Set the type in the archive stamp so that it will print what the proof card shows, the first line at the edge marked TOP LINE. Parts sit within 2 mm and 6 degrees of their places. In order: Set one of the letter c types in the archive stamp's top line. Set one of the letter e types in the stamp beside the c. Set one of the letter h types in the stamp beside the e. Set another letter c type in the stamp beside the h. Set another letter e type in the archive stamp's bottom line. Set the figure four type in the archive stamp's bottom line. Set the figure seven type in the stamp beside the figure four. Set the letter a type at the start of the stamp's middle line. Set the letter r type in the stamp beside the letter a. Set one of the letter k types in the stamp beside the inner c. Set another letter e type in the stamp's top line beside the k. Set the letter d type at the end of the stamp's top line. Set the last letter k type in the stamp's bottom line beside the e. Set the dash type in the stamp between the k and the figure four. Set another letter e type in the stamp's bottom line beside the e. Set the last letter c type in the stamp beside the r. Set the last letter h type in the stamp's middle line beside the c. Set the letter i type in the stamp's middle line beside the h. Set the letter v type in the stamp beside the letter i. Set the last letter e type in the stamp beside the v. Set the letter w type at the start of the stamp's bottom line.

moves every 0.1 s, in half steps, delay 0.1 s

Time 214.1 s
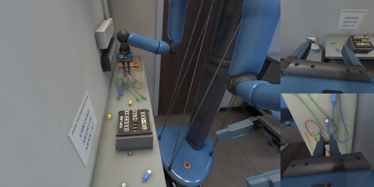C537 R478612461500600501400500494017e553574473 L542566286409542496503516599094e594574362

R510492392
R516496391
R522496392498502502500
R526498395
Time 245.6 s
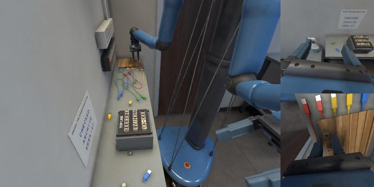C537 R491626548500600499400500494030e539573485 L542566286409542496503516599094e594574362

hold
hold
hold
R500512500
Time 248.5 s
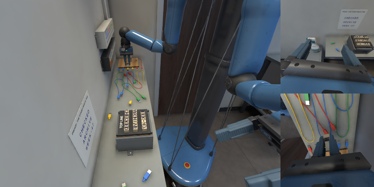C537 R476615500500600500400500494017e549574472 L542566286409542496503516599094e594574362

R506490391
R506492393
R505492395
R504492393498502500500
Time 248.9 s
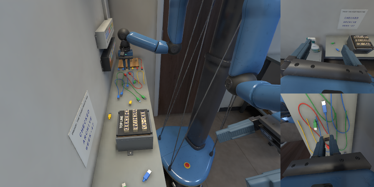C537 R477613476500600501400500494017e554574472 L542566286409542496503516599094e594574362

R504492393
R506490393
R510492392
R514496393
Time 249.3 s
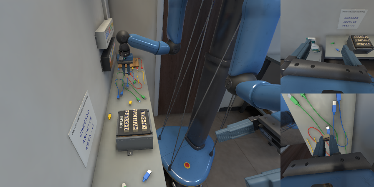C537 R478611453500600501400500495017e552574473 L542566286409542496503516599094e594574362

R518498393
R526498395
R541500400498500502500
R552500407
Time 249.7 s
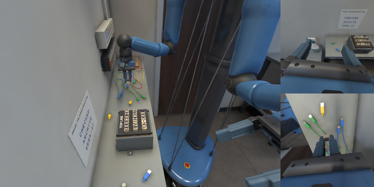C537 R482610429500600501400500495017e547574470 L542566286409542496503516599094e594574362

R559498410496500501500
R561496413
R550490408
R533484401496500499500
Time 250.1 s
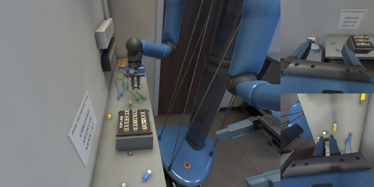C537 R495609409498600499400498495017e546574468 L542566286409542496503516599094e594574362

R518480393
R510480394
R507488399
R507496409
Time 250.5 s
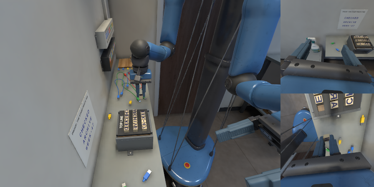C537 R500605387499600498400498495017e539572454 L542566286409542496503516599094e594574362

R504502431502502498500
R503506456
R503504478502500498500
hold
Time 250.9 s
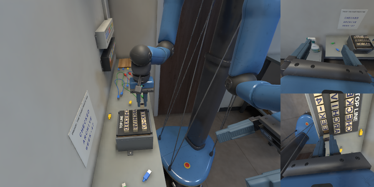C537 R501606371499600500400499496017e535568441 L542566286409542496503516599094e594574362

hold
hold
hold
hold
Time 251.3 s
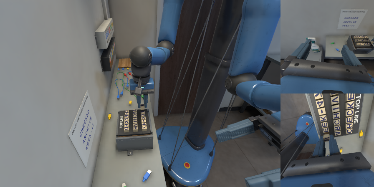C537 R501606371500600500400500495017e534567440 L542566286409542496503516599094e594574362

R498512500
R498524500
R500522500
R502516500
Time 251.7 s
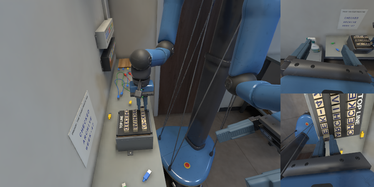C537 R501609371500600500400500495017e535567441 L542566286409542496503516599094e594574362

R502512500
R500510500
hold
R500504502
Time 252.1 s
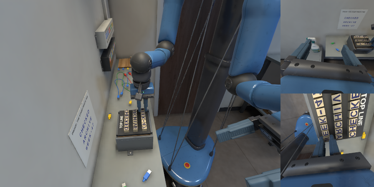C537 R501612370500600500400500495017e535568441 L542566286409542496503516599094e594574362

hold
hold
R500502500
R500504500500500500510
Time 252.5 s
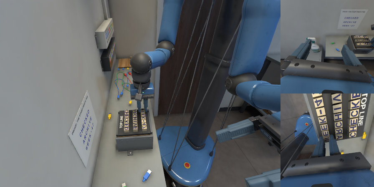C537 R501612371500600500400500495017e535568442 L542566286409542496503516599094e594574362

R500504500500500500508
hold
hold
R498496500
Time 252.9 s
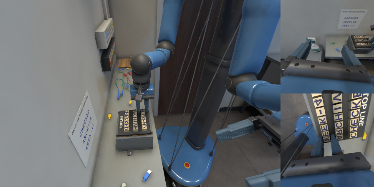C537 R501613371500600500400500495025e535568442 L542566286409542496503516599094e594574362

R500482500
R501466496500500502540
R505460476498500510540
R508458453498500518540
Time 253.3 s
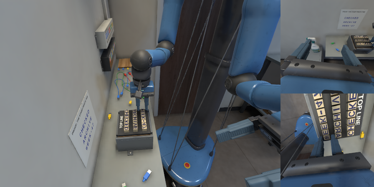C537 R501608370498600500400498495025e535568441 L542566286409542496503516599094e594574362

R510470433499500524540
R510484424500500529540
R509490435499500524540
R507492455499500516532
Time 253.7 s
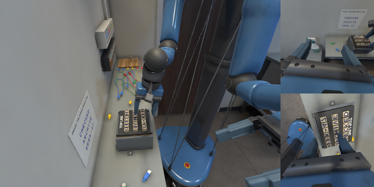C537 R503603355480598499402480495069e537564431 L542566286409542496503516599094e594574362

R503496478498500510500
hold
hold
hold
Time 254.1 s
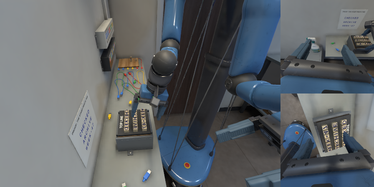C537 R504602351474596498404474496094e538562427 L542566286409542496503516599094e594574362

R506490499502492498500
R513480499504482499500
R519470498506474501500
R523464499508470502500
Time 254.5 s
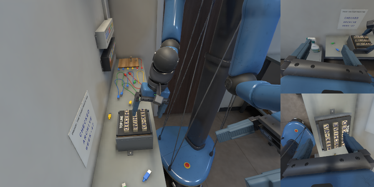C537 R505599350474597498404474486094e539562427 L542566286409542496503516599094e594574362

R523462499510470500500
R521466498508472500500
R515474497506476499500
R511482498504484501500
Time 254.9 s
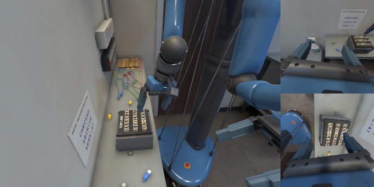C537 R510591350474597498410475464094e540561425 L542566286409542496503516599094e594574362

R506490499502492500500
R502496500
hold
hold
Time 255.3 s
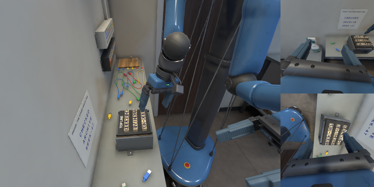C537 R511589350474597498412476458094e541560425 L542566286409542496503516599094e594574362

hold
hold
hold
hold
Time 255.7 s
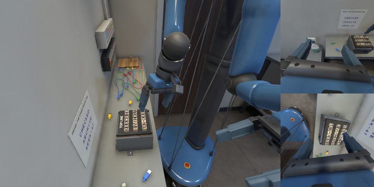C537 R511589350474597498412476458094e541560424 L542566286409542496503516599094e594574362

hold
hold
hold
hold
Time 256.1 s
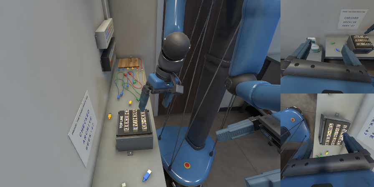C537 R511589350474597498412476458094e541560424 L542566286409542496503516599094e594574362

done
